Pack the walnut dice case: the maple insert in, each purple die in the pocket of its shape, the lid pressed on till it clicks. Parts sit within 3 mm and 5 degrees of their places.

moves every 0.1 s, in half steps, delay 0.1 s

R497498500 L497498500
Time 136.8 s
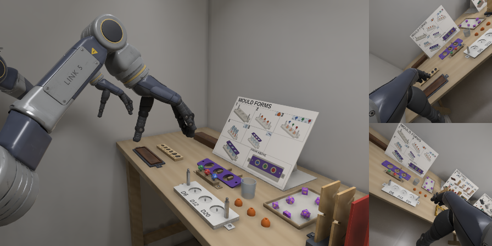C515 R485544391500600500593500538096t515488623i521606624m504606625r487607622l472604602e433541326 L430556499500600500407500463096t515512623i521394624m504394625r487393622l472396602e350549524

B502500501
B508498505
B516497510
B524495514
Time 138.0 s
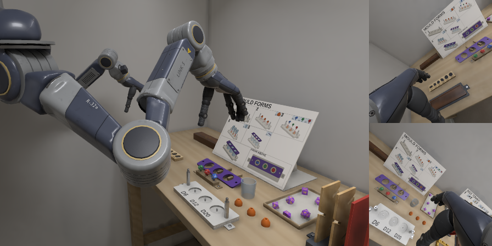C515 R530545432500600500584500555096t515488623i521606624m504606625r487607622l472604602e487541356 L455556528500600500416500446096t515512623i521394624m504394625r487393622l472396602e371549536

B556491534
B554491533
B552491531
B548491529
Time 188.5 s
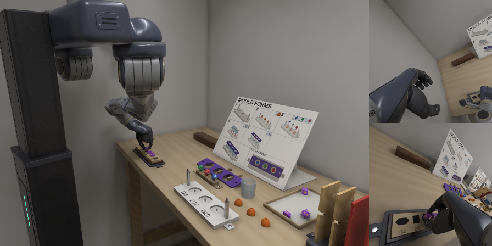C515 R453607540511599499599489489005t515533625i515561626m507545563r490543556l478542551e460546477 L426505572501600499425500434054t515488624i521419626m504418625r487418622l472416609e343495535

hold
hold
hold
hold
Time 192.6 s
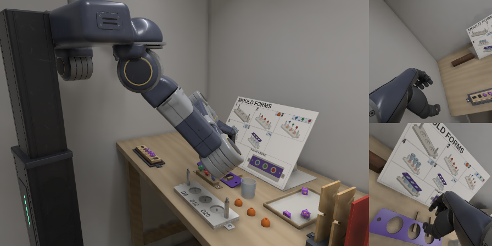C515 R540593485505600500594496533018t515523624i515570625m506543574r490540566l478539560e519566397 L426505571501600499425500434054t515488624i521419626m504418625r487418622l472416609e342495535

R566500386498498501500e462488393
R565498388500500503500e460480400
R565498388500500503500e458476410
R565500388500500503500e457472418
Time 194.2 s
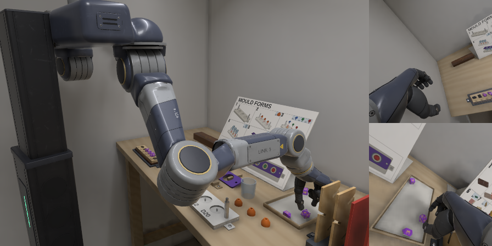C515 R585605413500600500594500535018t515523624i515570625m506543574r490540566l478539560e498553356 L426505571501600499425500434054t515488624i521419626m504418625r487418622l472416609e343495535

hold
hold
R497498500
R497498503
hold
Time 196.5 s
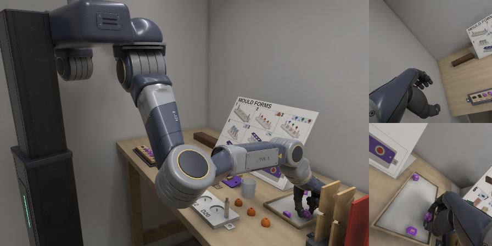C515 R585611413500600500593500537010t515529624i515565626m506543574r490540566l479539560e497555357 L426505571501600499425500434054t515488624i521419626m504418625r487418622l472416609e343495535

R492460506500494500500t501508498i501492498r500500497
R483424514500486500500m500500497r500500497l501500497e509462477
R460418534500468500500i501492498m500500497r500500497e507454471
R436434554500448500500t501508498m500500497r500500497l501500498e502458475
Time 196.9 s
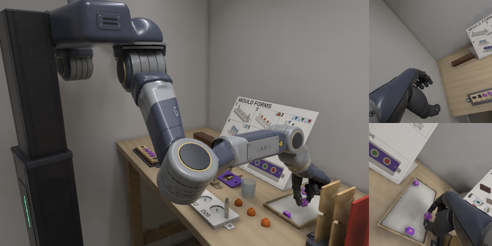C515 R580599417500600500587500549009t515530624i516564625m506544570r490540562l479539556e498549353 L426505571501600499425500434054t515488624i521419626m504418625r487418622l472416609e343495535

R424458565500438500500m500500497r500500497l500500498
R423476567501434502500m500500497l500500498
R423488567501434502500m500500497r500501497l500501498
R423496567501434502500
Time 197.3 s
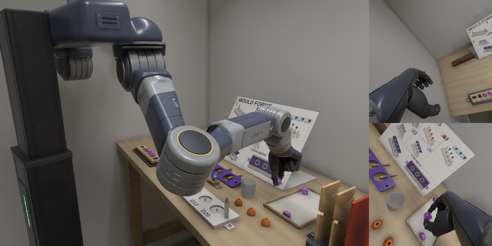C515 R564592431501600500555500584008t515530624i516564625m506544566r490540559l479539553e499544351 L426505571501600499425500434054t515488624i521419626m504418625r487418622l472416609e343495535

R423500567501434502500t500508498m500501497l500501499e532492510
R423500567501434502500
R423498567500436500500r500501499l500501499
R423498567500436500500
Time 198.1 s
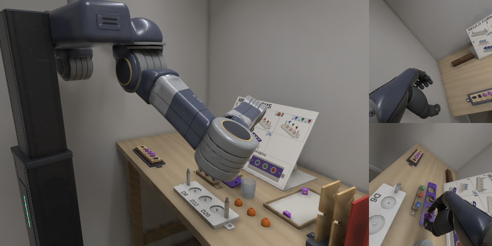C515 R530592460500600500460500592009t515530624i515564625m506545563r490542556l478542551e520543365 L426504571501600499425500434054t515488624i521419626m504418625r487418622l472416609e343495535

R425498566500436500500
R423498567501436502500
R423500567501436502500e560498602
R424500565500436500500e554492614
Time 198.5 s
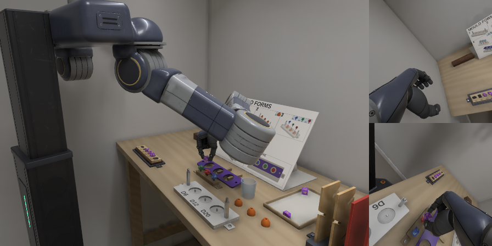C515 R513592475500600500421500562009t515530624i515564625m506545563r490542556l478542551e533543385 L426505571501600499425500434054t515488624i521419626m504418625r487418622l472416609e343495535

R424498565500436500500e543492626
R425498566500436500500e530494634
R425498566501436502500e517492640
R424498565501436502500e501488643
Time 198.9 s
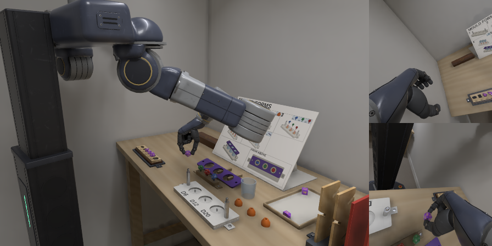C515 R497592490500600500402500517009t515530624i515564625m506545563r490542556l478542551e540541414 L426505571501600499425500434054t515488624i521419626m504418625r487418622l472416609e342495535

R424500565502436499500e485486646
R424502565502438499500e468484645
R424506565501438502500e451484641
R425510566501436502500e432482639
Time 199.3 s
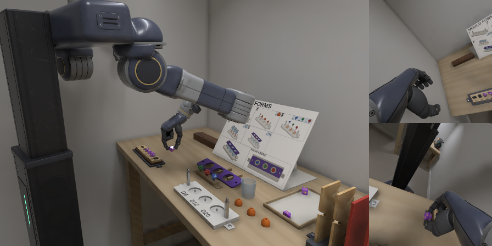C515 R480593504500600500405500470009t515530624i515564625m506545563r490542556l478542551e533537446 L426505572501600499425500434054t515488624i521419626m504418625r487418622l472416609e342495535

R425524563502436499500e412484635
R430536559502440499500
R451550538503460500500
R475554516503480500500
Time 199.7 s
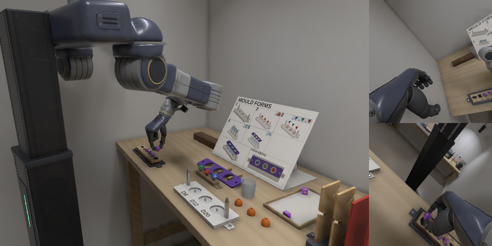C515 R466601516500600500425500434009t515530624i515564625m506545563r490542556l478542551e513536469 L426505572501600499425500434054t515488624i521419626m504418625r487418622l472416609e342495535

R494536502
hold
hold
R500500497500500500500
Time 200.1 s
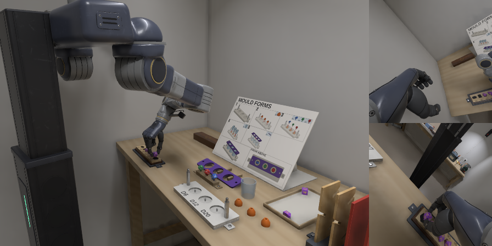C515 R465605517500600500427500432009t515530624i515564625m506545563r490542556l478542551e510538470 L426505571501600499425500434054t515488624i521419626m504418625r487418622l472416609e343495535

hold
hold
hold
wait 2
R502498496
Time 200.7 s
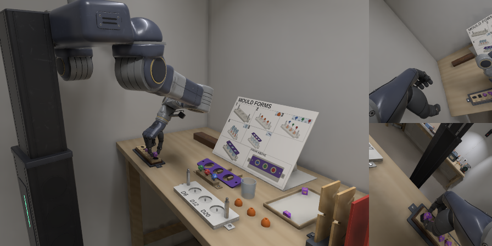C515 R465605517500600500427500431009t515530624i515564625m506545563r490542556l478542551e510538470 L426505571501600499425500434054t515488624i521419626m504418625r487418622l472416609e342495535

hold
hold
hold
R499502496
R500506497t502508498r500501500
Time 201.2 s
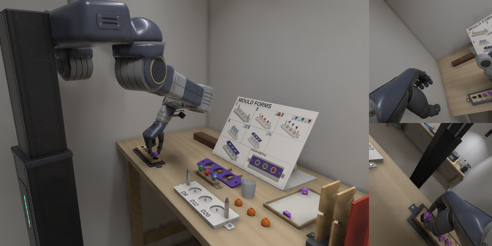C515 R465606517500600500427500431009t515530624i515564625m506545563r490542556l478542551e510538470 L426505572501600499425500434054t515488624i521419626m504418625r487418622l472416609e342495535

R500508497
R500510497
R500508497
R500504497
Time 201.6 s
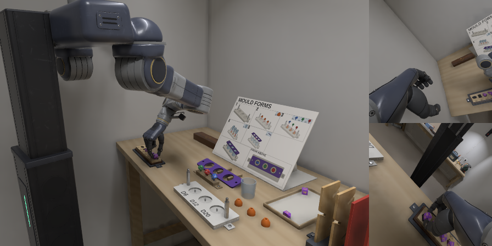C515 R465608517500600500427500431009t516530624i515564625m506545563r490543556l478542551e510539470 L426505572501600499425500434054t515488624i521419626m504418625r487418622l472416609e342495535

hold
R497500497
hold
hold
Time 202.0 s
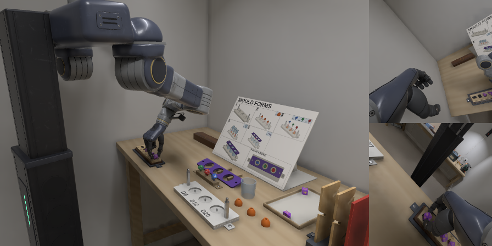C515 R465608517500600500427500431009t516530624i515564625m506545563r490543556l478542551e509539470 L426505572501600499425500434054t515488624i521419626m504418625r487418622l472416609e342495535

Rt501506499i501494499
Rt500502500i500498500
Rt500499500i500501500
Rt500498500i500502500
Rt500497500i500503500
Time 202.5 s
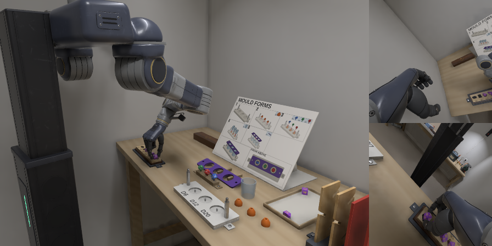C515 R465608517500600500427500431011t516529624i515565626m506545563r490543556l478542551e509539470 L426505572501600499425500434054t515488624i521419626m504418625r487418622l472416609e342495535

Rt500496500i500503500
Ri500503500m500499504r500500503l500499503
Rm500498507r500499504
Rm500498507r500498507l501498506
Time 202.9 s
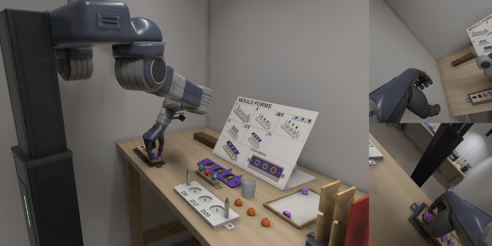C515 R465608517500600500427500431016t516525624i515569626m506544565r490542558l478541552e509539470 L426505572501600499425500434054t515488624i521419626m504418625r487418622l472416609e342495535

Rm500500506l500499503
R499492496m500501504r500501503l500500503
R497460490500504500500t499500500m500500502r500500502l500500502e519484494
R489430478500510500500m500501502r500500502e538474483
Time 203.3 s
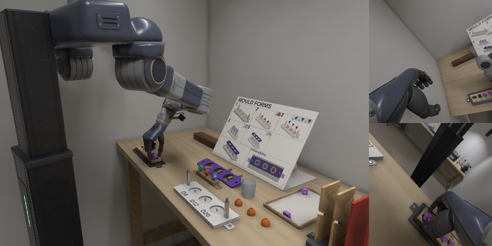C515 R465607516500600500427500432016t516525624i516569626m506543573r490541564l478540557e511538469 L426505572501600499425500434054t515488624i521419626m504418625r487418622l472416609e342495535

R475434448500524500500e556490458
R459454417500536500500r500499501l501500501e564512433
R456476396500548500500e567526412
R463490385500556500500e563532395
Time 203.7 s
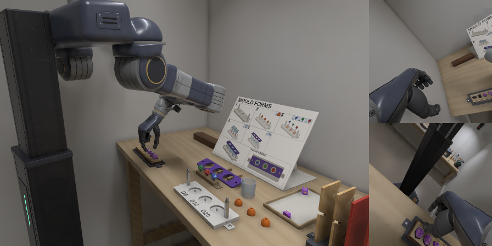C515 R459594504501600501414501448017t515524624i516569626m507544574r490540566l478540559e525539456 L426505572501600499425500434054t515488624i521419626m504418625r487418622l472416609e342495535

R496496383498558501500l500499501e561532367
R536498388500558503500e556524337
R568498401500554503500e543510322
R588498412498550501500e522496319
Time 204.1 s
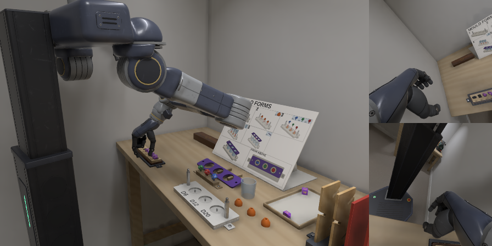C515 R462594480500600501401500490017t515525624i516569626m507544574r490540566l478539560e538543422 L426505572501600499425500434054t515488624i521419626m504418625r487418622l472416609e343495535

R600500423498546501500e499486325
R607500431500542500500e480478337
R610500435499538498500e465474354
R612502437497538500500e454474371
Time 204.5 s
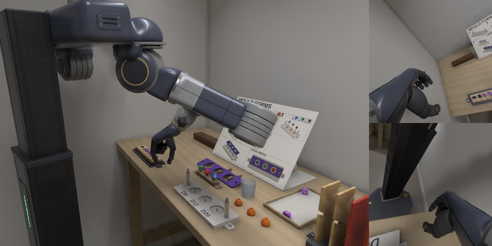C515 R487593463500600501404499527017t515525624i516569626m507544574r490540566l478539560e535540385 L426505571501600499425500434054t515488624i521419626m504418625r487418622l472416609e342495535

R613502436497538500500e448474389
R612500437499538498500e445478407
R612500437499538498500e447480425
R610500435499540498500e450482440
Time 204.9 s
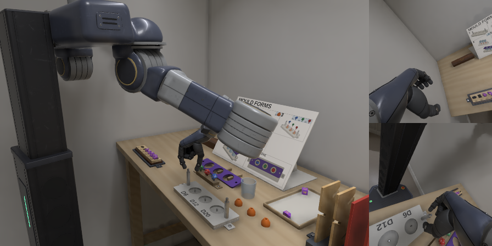C515 R509594451500600501414499551017t515525624i516569626m507544574r490540566l478539560e523535364 L426505571501600499425500434054t515488624i521419626m504418625r487418622l472416609e343495535

R609500437499540498500e457486455
R609500440499538498500e467490467
R610500438499538498500e476492478
R609500437500538500500e486492486
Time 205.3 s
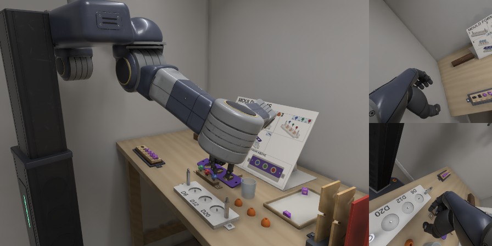C515 R533594438500600500433500574017t515525624i516569626m507544574r490540566l478539560e515533355 L426505571501600499425500434054t515488624i521419626m504418625r487418622l472416609e343495535

R609500437500540500500e494494492
R609500440499540498500e500500500
R612498447499542498500e512496508
R616498457499546498500e523494515
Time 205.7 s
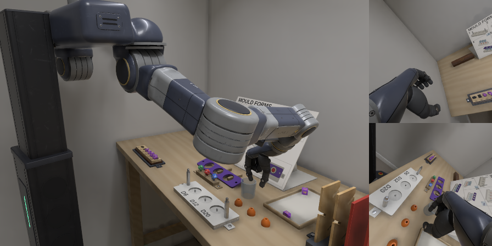C515 R558594425499600500458500591017t515525624i516569626m507544574r490540566l478539560e515532355 L426504571501600499425500434054t515488624i521419626m504418625r487418622l472416609e343495535

R617500480499552498500e529496522
R616500504499556498500e538498533
R603500541499558498500e545498541
R586502577500558497500e545496543
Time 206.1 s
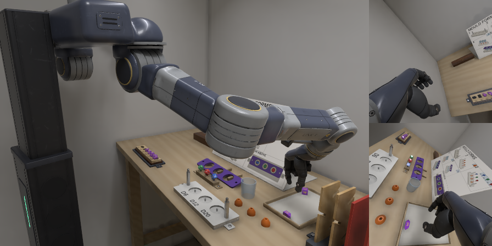C515 R584594423499600500497500600017t515525624i516569626m507544574r490540566l478539560e523531362 L426504571501600499425500434054t515488624i521419626m504418625r487418622l472416609e343495535

R569512597500554497500e544498549
R554528601500548497500e544502555
R534546574500534497500
R514554538500516497500
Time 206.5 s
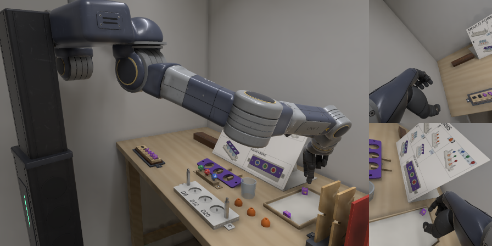C515 R598598443499600500534500594017t515525624i516569626m507544574r490540566l478539560e532532373 L426505571501600499425500434054t515488624i521419626m504418625r487418622l472416609e342495535

R503540513500506497500
hold
hold
R496498501
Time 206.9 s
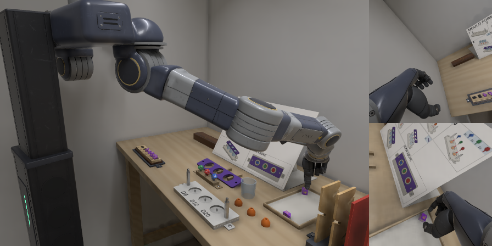C515 R599605445500600500539500592017t515525624i516569626m507544574r490540566l478539560e532535375 L426504571501600499425500434054t515488624i521419626m504418625r487418622l472416609e342495535

Rt500502500i499496500
R497510503t501504499i500495499
R497522503500502500500t500501500i500497500
R497526503t500502500i500496499
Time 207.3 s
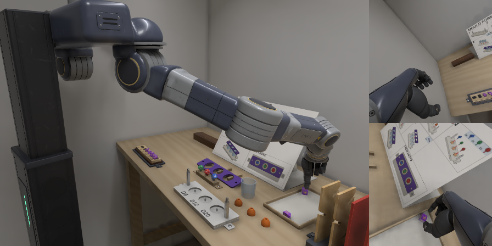C515 R599607446500600500539500592012t515527624i515566625m507544574r490540566l478539560e532536376 L426505571501600499425500434054t515488624i521419626m504418625r487418622l472416609e342495535

R497524500t500500501i499500500
R499516498t500502500i500498500
Rt500501500i500502500
R497498500
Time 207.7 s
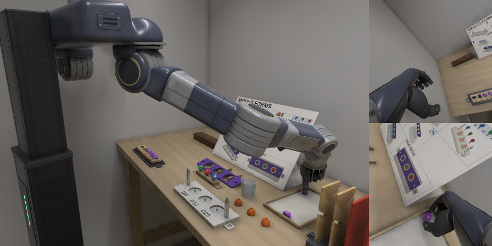C515 R599611446500600500540500592011t515528624i515564625m507544574r490540566l478539560e531539377 L426505571501600499425500434054t515488624i521419626m504418625r487418622l472416609e342495535

hold
hold
Rt500505500i500497501
hold
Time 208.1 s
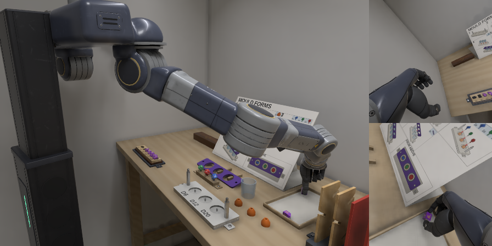C515 R599611446500600500540500592010t515529624i515565625m507544574r490540566l478539560e531538377 L426505571501600499425500434054t515488624i521419626m504418625r487418622l472416609e343495535

Rt500505500i500495500
Rt500505500i501493500
Rt500503499i501495499
Rt500507497i501491497m500500497r500501498l501501498
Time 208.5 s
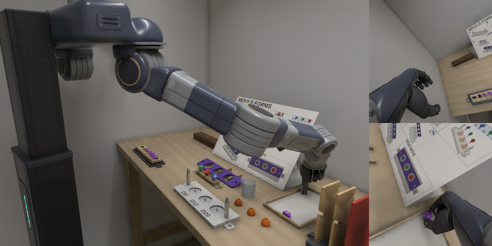C515 R599611446500600500539500592005t515532625i516562627m507544574r490540566l478539560e531538377 L426505571501600499425500434054t515488624i521419626m504418625r487418622l472416609e342495535

R499488498t501509497i502491496r500500497
R497450497t501511497i502490497m500500497r500500497l501500497e506466485
R491416486m500500497r500500497l500500498e501446467
R471412462t501510498m500500497r500500497l500500498
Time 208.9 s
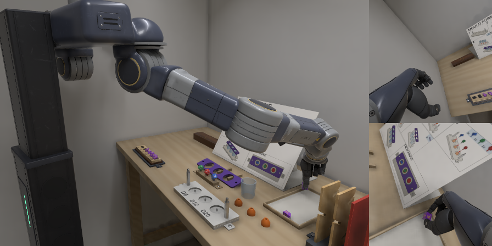C515 R598601445501600500539500592005t515533624i516561626m507544570r490540562l479540557e532532373 L427505571501600499425500434054t515488624i521419626m504418625r487418622l472416609e342495535

R444428453i501490497m500500497r500500497l500500498
R414462479501502502500
R391490516501504502500m500500497r500501497l501501498e463472453
R388500550500504500500
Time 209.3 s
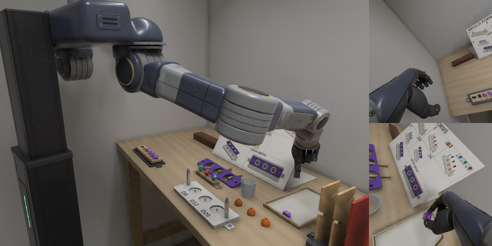C515 R581592441500600500541500591005t515533625i516561626m507544567r490540559l479540554e522525359 L426504571501600499425500434054t515488624i521419626m504418625r487418622l472416609e342495535

R395500571498506501500m500500497r500501498l500501498
R398500581500506503500
R401498581501506502500m500501497r500501498l500501498
R401498581501506502500
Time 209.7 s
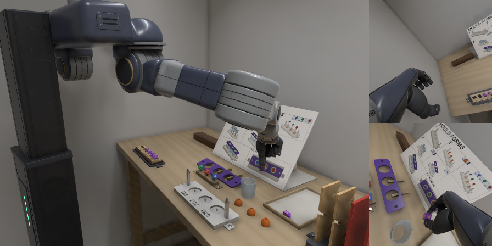C515 R558592457500600500545500589005t515533625i516561626m507545564r490541557l479541552e525521361 L426505572501600499425500434054t515488624i521419626m504418625r487418622l472416609e343495535

R401498581501506502500
R402498583500506500500t502510497r499502499
R402500583500508500500e532566575
R405500583500508500500e532566591
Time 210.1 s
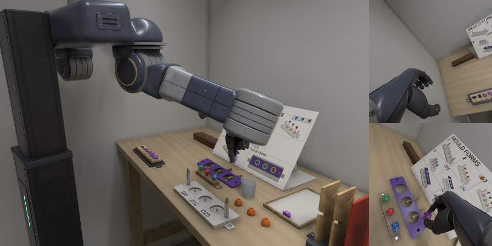C515 R536592475500600500549501587005t516533625i516561626m507545562r490543556l478542551e531533373 L426504571501600499425500434054t515488624i521419626m504418625r487418622l472416609e343495535

R405498583500510500500e528566607
R402498583502512499500e521564624
R401498581502514499500e511558637
R402500580500516500500e500550649
